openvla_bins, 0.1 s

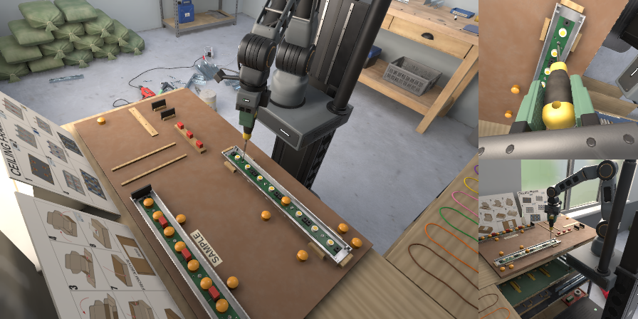R 25 -116 780, -9 70 71, 32 -65 69, 31. Base. Camera 680, 9 -70 -71

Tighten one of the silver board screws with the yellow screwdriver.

128 129 130 132 96 96 58 128 128 128
